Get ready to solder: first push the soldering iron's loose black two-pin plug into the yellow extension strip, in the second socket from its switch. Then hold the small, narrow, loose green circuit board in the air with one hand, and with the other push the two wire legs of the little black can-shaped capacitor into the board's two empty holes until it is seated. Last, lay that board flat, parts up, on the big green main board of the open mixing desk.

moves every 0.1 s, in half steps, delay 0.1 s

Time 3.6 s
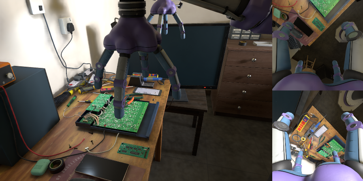C529 R535551499500600500470500405196t500390679i609500679m500609679r391500679 L498556355500600500530500595195t500610679i610500679m500390679r390500679

hold
Ri503500499r497500499
Ri513500494r487500494
Ri523500489r477500489
Ri526500486r474500486
Ri522500486r478500486
Ri515500489r485500489
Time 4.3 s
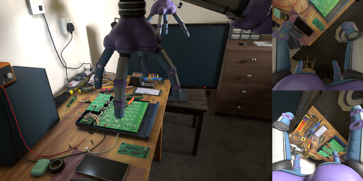C529 R535551499500600500470500405196t500390679i635500667m500609679r365500667 L498556355500600500530500595195t500610679i610500679m500390679r390500679

hold
Ri504500496r496500496
Rt500501500m500499500
R496508489493494504500t500512500m500488500
R489520474479488508500
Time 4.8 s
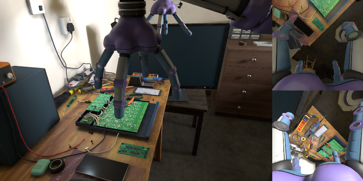C529 R534551499500600499470499405196t500391679i642500661m500608679r358500661 L498556355500600500530500595195t500610679i610500679m500390679r390500679

R483528465471484510500t500510500m500489500
R480528461470482512500t500506499m500490499
R477524458471482516500t500505500m500489500
R478520460469484519500t500506500m500489500
R476518462469486520500t500507500m500488500
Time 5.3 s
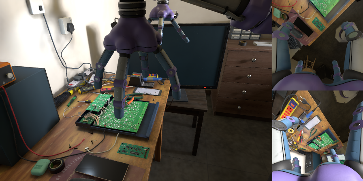C529 R529557488490596474487473405162t500407679i642500661m500589679r358500661 L498556355500600500530500595195t500610679i610500679m500390679r390500679

R472516461470488522500t500508500m500489500
R470514463472488524500t500508500m500489500
R470512465473490526500t500508500m500488500
R469508468473494528500t500508500m500488500
R467506470475496528500t500508500m500488500
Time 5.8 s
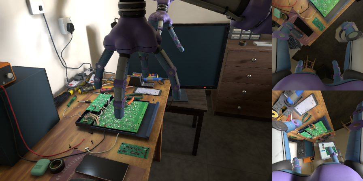C529 R522560478476582449506448415133t500419679i642500661m500571679r358500661 L498556355500600500530500595195t500610679i610500679m500390679r390500679

R476504480482498520500t500508500m500488500
R486502493492500510500t500508500m500488500
R485502495494500511500t500511500m500488500
R474502491491498524500t500512500m500488500
R462500493488498533500t500512500m500487496
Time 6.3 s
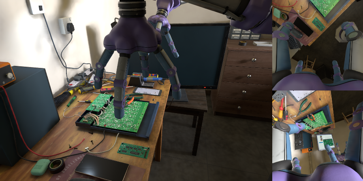C529 R515561473464570438517440422101t500434679i642500661m500553679r358500661 L498556355500600500530500595195t500610679i610500679m500390679r390500679

R459500500489502537500t500512500m500487491
R456500507489506537500t500512500m500489489
R456504515493510536500t500512498m500488488
R462504516496510531500t500512493m500489492
R473506516499510525500t500512489m500490495
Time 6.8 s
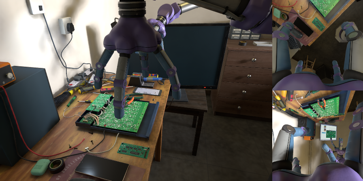C529 R504560475443550435534443426062t500453678i642500661m500534666r358500661 L498556355500600500530500595195t500610679i610500679m500390679r390500679

R482504512499506515500t500511488m500489498
Rt500512491m500488500
Rt500509495m500495500
Rt500507498m500495500
Rt500505499m500497499
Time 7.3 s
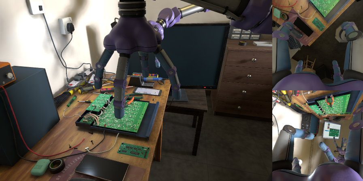C529 R501560477436544437537446425030t500471663i642500661m500520663r358500661 L498556355500600500530500595195t500610679i610500679m500390679r390500679

Rt500504500m500497500
Rt500504500
R502506489502502508500t500506500
R509516472504502518500
R513524463509502523500t500505500
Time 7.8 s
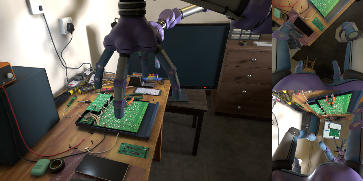C529 R501561475434542438538448424019t500479663i642500661m500517663r358500661 L498556355500600500530500595195t500610679i610500679m500390679r390500679

R512526467511506524500t500501499i504500496m500497498r496500496
R510524478513510522500t500503497i501500499m500494496r499500499
R507520486516512519500t500502500i505500496m500501500r495500496
R503516495518514517500i505500496m500502501r495500496
R498514502519518514500m500503502
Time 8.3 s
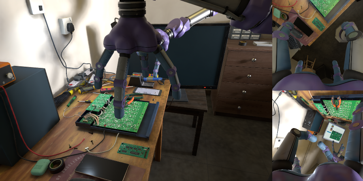C529 R503567469422535448541466416012t500483662i642500662m500515661r358500662 L498556355500600500530500595195t500610679i610500679m500390679r390500679

R498510511523518512500i503500497r497500497
R497508515524518509500
R494508522527518505500
R495508526529518500500
R494506530532518496500
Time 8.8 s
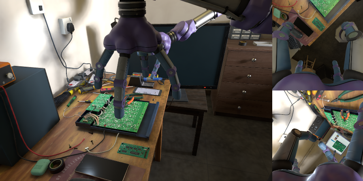C529 R502570474412537469529489405013t500484663i646500658m500516663r354500658 L498556355500600500530500595195t500610679i610500679m500390679r390500679

R492500532531516494500
R492496532531514492500
R492492532533512489500
R494490532532508485500
R494486532529506484500
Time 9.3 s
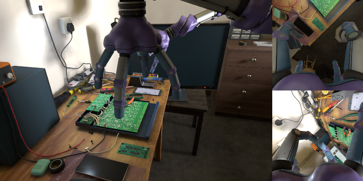C529 R500570483413550493517517403013t500484663i646500658m500516663r354500658 L498556355500600500530500595195t500610679i610500679m500390679r390500679

R494480530529502482500
R495476526527498480500
R495472524526494478500
R494470522524492479500
R496468519522488477500
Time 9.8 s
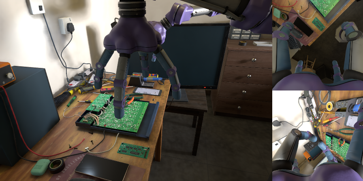C529 R499564491424565506525537410013t500484663i646500658m500516663r354500658 L498556355500600500530500595195t500610679i610500679m500390679r390500679

R498466519521484475500
R499466516520480476500
R501470514516476478500
R504478511514474479500
R507486513514474479500
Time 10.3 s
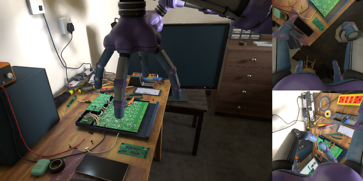C529 R499556496438578506549544425013t500484663i646500658m500516663r354500658 L498556355500600500530500595195t500610679i610500679m500390679r390500679

R509496513512474479500
R513506512510472480500
R519518512510472480500
R521528514510472480500
R528540515510472478500
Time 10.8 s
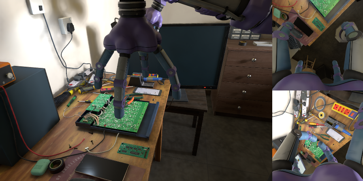C529 R504558498454589500575539446013t500484663i646500658m500516663r354500658 L498556355500600500530500595195t500610679i610500679m500390679r390500679

R534554516507474476500
R540566516507476476500
R546576517507476474500
R551580518507476474500
R555580519507478476500
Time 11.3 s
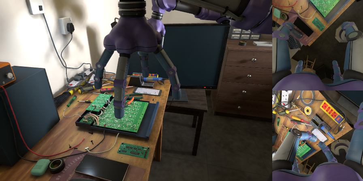C529 R515575503475597498592523469013t500484663i646500658m500516663r354500658 L498556355500600500530500595195t500610679i610500679m500390679r390500679

R559580519505480476500
R561578518503482477500
R560578516504484479500
R560580514504486481500
R554584503503490485500
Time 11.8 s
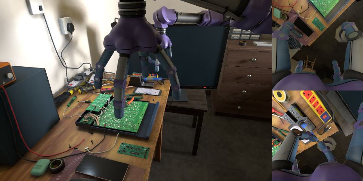C529 R532597507495600499599505487013t500484663i646500658m500516663r354500658 L498556355500600500530500595195t500610679i610500679m500390679r390500679

R541590492
R526574487
R513542491
R505514495
hold
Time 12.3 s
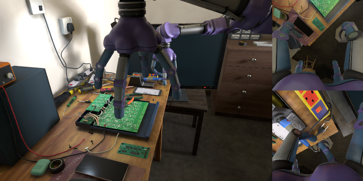C529 R540614506500600500600500490013t500484663i646500658m500516663r354500658 L498556355500600500530500595195t500610679i610500679m500390679r390500679

R500500500
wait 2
R500518500t500498500m500502500
R500536500
R502542500
R502538500
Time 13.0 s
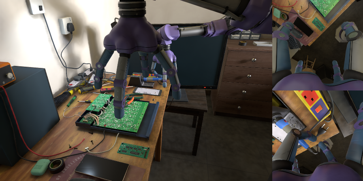C529 R540618506500600500600500490016t500482663i646500658m500518663r354500658 L498556355500600500530500595195t500610679i610500679m500390679r390500679

R500530500
R500520500
R500516500
R502516500
hold
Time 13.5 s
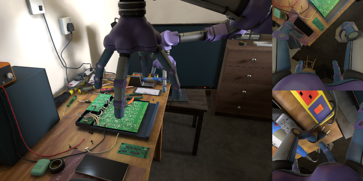C529 R540626506500600500600500490017t500482663i646500658m500518663r354500658 L498556355500600500530500595195t500610679i610500679m500390679r390500679

hold
hold
R500504500
Rt500505500m500495500
hold
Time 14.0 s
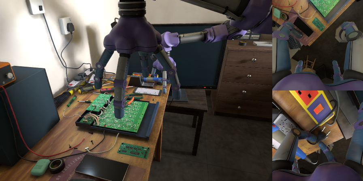C529 R540627506499600500600501490017t500482663i646500658m500518663r354500658 L498556355500600500530500595195t500610679i610500679m500390679r390500679

Rt500505500m500495500
R500502500t500501499m500499499
Rt500504497i497500503m500495496r503500503
Rt500505497i492500506m500493496r508500506
hold
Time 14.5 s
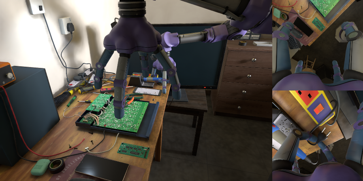C529 R540627506499600500600501490010t500486663i645500659m500515663r355500659 L498556355500600500530500595195t500610679i610500679m500390679r390500679

Ri492500506m500494497r508500506
Ri492500506r508500506
Ri492500505r508500505
Ri492500505r508500505
Ri492500505r508500505
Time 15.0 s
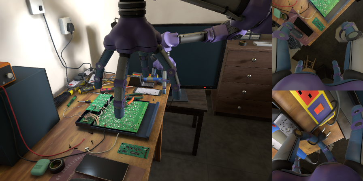C529 R540627506499600500600501490009t500486663i631500669m500514663r367500667 L498556355500600500530500595195t500610679i610500679m500390679r390500679

hold
Ri493500504r507500505
Rr508500505
hold
hold
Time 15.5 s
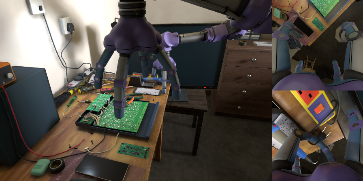C529 R540627505499600499600501490008t500487663i622500674m500514663r369500669 L498556355500600500530500595195t500610679i610500679m500390679r390500679

R500498502r508500505
R500492502
R500488502
R500486502
R500482502
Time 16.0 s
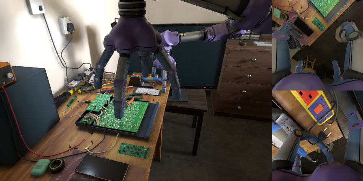C529 R540625506500600499600500490007t500487663i621500674m500513662r376500674 L498556355500600500530500595195t500610679i610500679m500390679r390500679

R500476502
R499470504
R499464506
R500462508
R502468508500500498500
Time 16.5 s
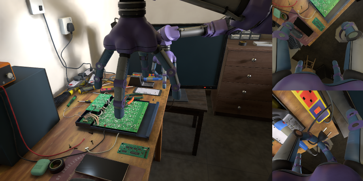C529 R540617507499600500600501490007t500487663i621500674m500513662r377500674 L498556355500600500530500595195t500610679i610500679m500390679r390500679

R501482504
hold
hold
hold
hold
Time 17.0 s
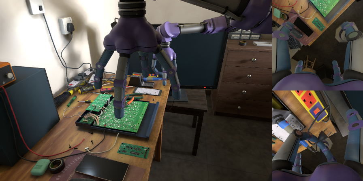C529 R540614508500600500600500490006t500487663i621500674m500512662r377500674 L498556355500600500530500595195t500610679i610500679m500390679r390500679

hold
Rm500497499
Rt500503498i503500499m500498500r499500499
Rt500502498i506500497m500499500r496500497
Ri508500495r492500495
Rt500502498i508500495m500499499r491500494
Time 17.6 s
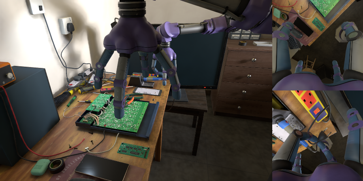C529 R540614507500600500600500490007t500487663i624500673m500513662r377500673 L498556355500600500530500595195t500610679i610500679m500390679r390500679

Ri508500495r491500495
Ri507500495r493500495
Ri506500496m500499500r494500496
Ri505500496r496500497
Rt500501499i504500497r496500497
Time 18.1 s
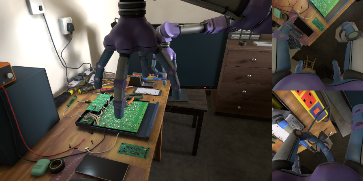C529 R540614507500600500600500490007t500486663i635500666m500513662r364500666 L498556355500600500530500595195t500610679i610500679m500390679r390500679

Ri503500498m500499500
Rr498500498
Ri501500499
Rm500499499
R500498502500502500500t500502498m500498498
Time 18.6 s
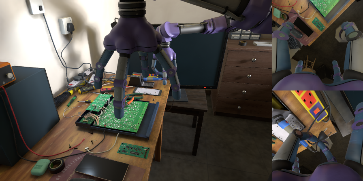C529 R540614507500600500600500490008t500486663i640500663m500514663r360500662 L498556355500600500530500595195t500610679i610500679m500390679r390500679

R497490505500508500500t500503498i498500502m500497498r502500502
R491482506500516500500i496500504r504500503
R486474509500522500500i494500504r505500504
R484468511500528500500i496500502r506500504
R484466513500530500500i499500500
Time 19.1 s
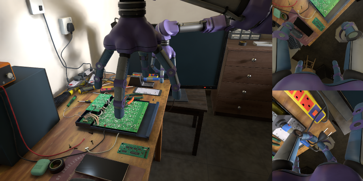C529 R538610509500600500598500480007t500487663i637500665m500513662r363500665 L498556355500600500530500595195t500610679i610500679m500390679r390500679

R484466513500530500500i498500501r503500502
R484472511500530500500
R484478509500530500500
R482484510502530500500
R482488510502532500500
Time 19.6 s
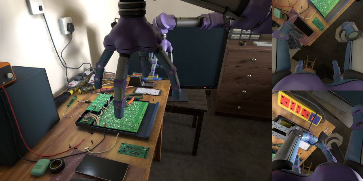C529 R534602512500600500588500453006t500487663i633500667m500512662r368500668 L498556355500600500530500595195t500610679i610500679m500390679r390500679

R484490509500532500500
R484492509500532500500
R482492512500532500500
R482492510500532500500i499500501m500498499r501500501
R484492509502532500500
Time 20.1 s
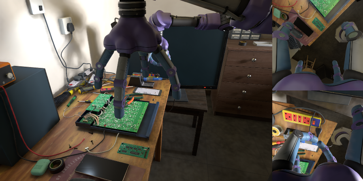C529 R529600515500600500570500428003t500489662i632500668m500511662r368500668 L498556355500600500530500595195t500610679i610500679m500390679r390500679

R482490510502532500500t500503501i514500490m500497501r486500490
R482492510500534500500m500497502
R482492510500532500500t500504501m500497501
R484492509500532500500t500501499i503500497m500499499
R484490509500532502500t500502498i498500502m500496497r501500500
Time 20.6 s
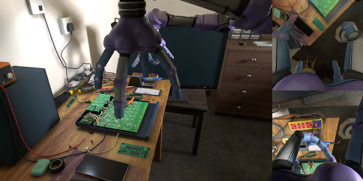C529 R525597518500600500544499410000t500491663i645500659m500509663r356500660 L498556355500600500530500595195t500610679i610500679m500390679r390500679

R489494506502520502500t500502498i495500504r503500502
R496500501502506500500i493500506r503500503
Rr501500501
R500500500i494500504
R500500500i496500503
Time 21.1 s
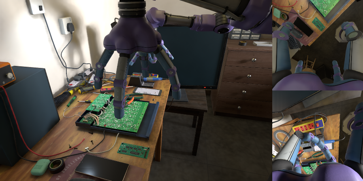C529 R522596519500600500530500405000t500492662i639500663m500508662r361500664 L498556355500600500530500595195t500610679i610500679m500390679r390500679

R502502500500494500500t500498500i499500500m500501499r499500499
R502504498500488500500t500488501i506500496m500512500r496500497
R504504497498480500500t500482501i509500492m500522501r495500496
R505506495498474502500t500480500i509500493m500522501r493500493
R505506497498472502500
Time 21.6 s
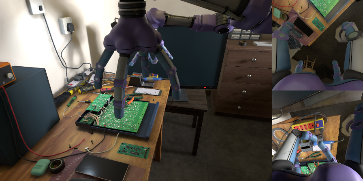C529 R523597518500600500538500408017t500481663i642500661m500517662r359500662 L498556355500600500530500595195t500610679i610500679m500390679r390500679

R505506497498470502500r496500496
R504506497498470502500
R505506497498472500500r495500496
R505506497498472500500r495500496
R505506495498472502500
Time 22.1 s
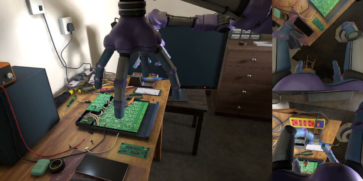C529 R524599517499600498562499422044t500468663i645500659m500532663r357500661 L498556355500600500530500595195t500610679i610500679m500390679r390500679

R505506495498472502500r499500499
R505506495498472502500r499500499
R505506495498470500500
R505506497498470500500
R504508497498472502500
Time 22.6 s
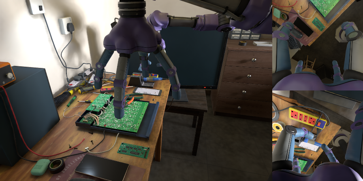C529 R525600516498600496581500442045t500468663i645500659m500532663r356500659 L498556355500600500530500595195t500610679i610500679m500390679r390500679

R504510497498474502500
R504512497498476500500
R504518497496476501500
R504520497495478503500
R504522497495478503500
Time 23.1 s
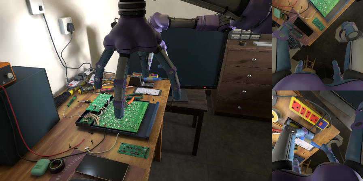C529 R526603515498600494593500464045t500468663i645500659m500532663r356500659 L498556355500600500530500595195t500610679i610500679m500390679r390500679

R502520498496480501500
R502516498498484500500
R502510500498490500500
hold
hold
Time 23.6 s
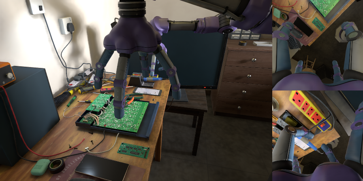C529 R527608514498599490598500479045t500468663i645500659m500532663r356500659 L498556355500600500530500595195t500610679i610500679m500390679r390500679

hold
Rt500498501m500502501
Rt500497502m500504503
hold
Rt500498501
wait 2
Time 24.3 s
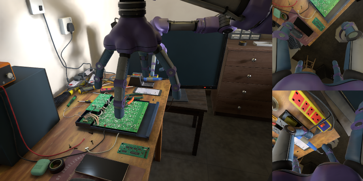C529 R527608515498599490598500479051t500465665i645500659m500536666r356500659 L498556355500600500530500595195t500610679i610500679m500390679r390500679

Rt500497504m500504505
Rt500495506
Rt500496505
hold
hold
hold
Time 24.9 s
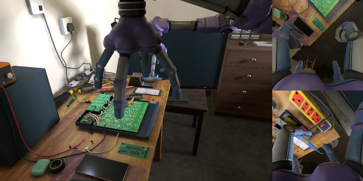C529 R527608515498599490598500479060t500460671i645500659m500540670r356500659 L498556355500600500530500595195t500610679i610500679m500390679r390500679

hold
hold
Rt500494508m500506508
hold
hold
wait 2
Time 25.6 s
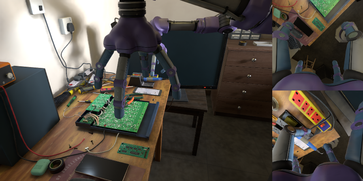C529 R527608515498599490598500479073t500454679i645500659m500546678r356500659 L498556355500600500530500595195t500610679i610500679m500390679r390500679

hold
Rt500492500m500508500
Rt500490500m500510500
hold
hold
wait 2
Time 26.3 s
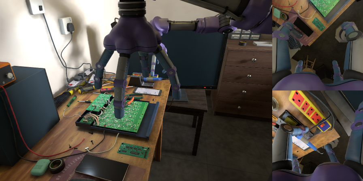C529 R527608515498599490598500479092t500444679i645500659m500556679r356500659 L498556355500600500530500595195t500610679i610500679m500390679r390500679

R500518500
R498534500
R498542500
R500540500
R502534500
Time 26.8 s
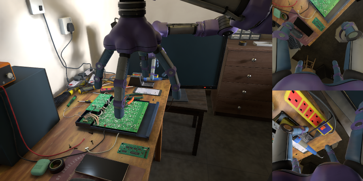C529 R527615515498599489598499480092t500444679i645500659m500556679r356500659 L498556355500600500530500595195t500610679i610500679m500390679r390500679

R502526500
R500522502
R500520502
R500514500
hold
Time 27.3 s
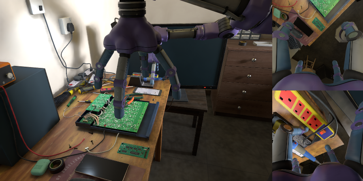C529 R527622515498599490598500480092t500444679i645500659m500556679r356500659 L498556355500600500530500595195t500610679i610500679m500390679r390500679

hold
hold
Rt500503499i500500499m500495499r499500499
Rt500503500i501500499m500497500
Rt500503499i501500499m500495499r499500499
Rt500501501i504500497m500500501r498500498
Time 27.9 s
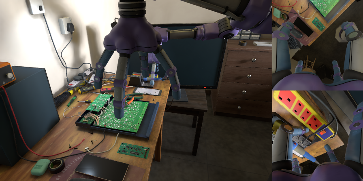C529 R527622515498599490598500479087t500447678i642500661m500553678r356500660 L498556355500600500530500595195t500610679i610500679m500390679r390500679

Rt500503500i503500497m500495500r498500498
Rt500503501i503500497m500498501
Rt500503499i501500499m500496499
Rt500504500i501500499m500497500r497500497
Rt500502500i499500500
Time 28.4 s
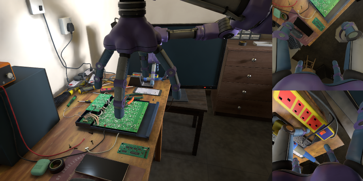C529 R527622515498599490598500479079t500451678i646500658m500549678r357500661 L498556355500600500530500595195t500610679i610500679m500390679r390500679

Rt500505499i495500504m500492498r500500499
Rt500501500i501500500m500498500r496500497
Rt500506499i498500502m500493499r498500498
Rt500501499i503500498m500501500r495500496
Rt500502497m500500498r495500496
